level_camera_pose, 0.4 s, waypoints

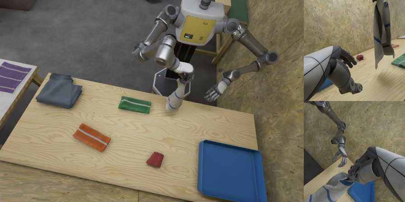R 246 677 464, 24 97 -11, 97 -23 4, 0, tips 17 44 135, 26 55 136, 6 56 135, -11 51 131. L 488 924 494, -55 82 -16, 38 41 83, 59, tips 12 -13 134, 25 -89 135, 7 -88 135, -12 -89 131. Base. Camera 1150, 7 90 42, 100 -8 0
R561669366524597489597477504000t500500500i500500500m500500500r500500500 L622731373445582484538541583059t500500500i500500500m500500500r500500500 B500500500

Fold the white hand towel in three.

R561669365525597492596477517000t506545473i491472485m499487493r500500501 L618730372434574490526535590059
